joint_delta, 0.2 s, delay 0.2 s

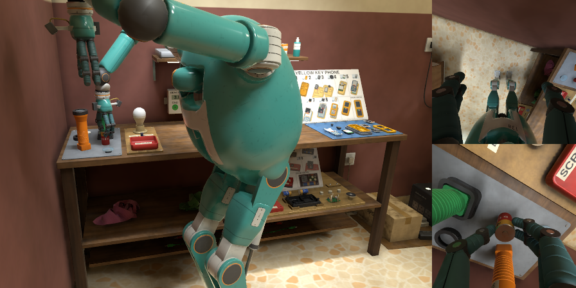R joints 65 109 -92 113 91 -43 -88, 306 -511 777, 2 0 -100, -31 95 -1, 27, tips 0 -22 146, 12 21 147, -12 23 147. L joints 113 39 -59 93 -77 106 -8, 439 11 1089, 0 0 -100, 0 -100 0, 126, tips 0 75 145, 12 -74 147, -12 -74 147. Torso joints 447. Base. Camera 592 979 1221, -46 -83 -32, -88 48 2

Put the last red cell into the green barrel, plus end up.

R502504502503502496498483t500510496i500493497m500492497 L500500500501500500500500 B500500500
